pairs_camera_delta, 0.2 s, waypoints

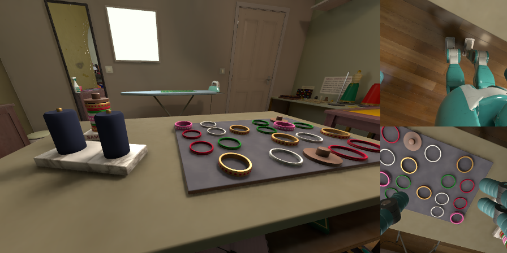R 203 -285 147, 0 94 34, -83 20 -52, 74, tips 0 -46 145, 12 45 146, -12 45 146. L -274 -103 -46, 0 94 34, 83 -19 53, 126, tips 0 75 145, 12 -74 147, -12 -74 147. Base. Head -34 20. Camera 192, 0 -94 -34

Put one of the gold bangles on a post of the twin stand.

R: position x=+1 y=+2 z=+2 grip=+1 thumb thumb_x=+0 thumb_y=-1 thumb_z=+0 index index_x=+0 index_y=+0 index_z=+0 middle middle_x=+0 middle_y=+0 middle_z=+0 | head pan=+0.2 tilt=-0.1
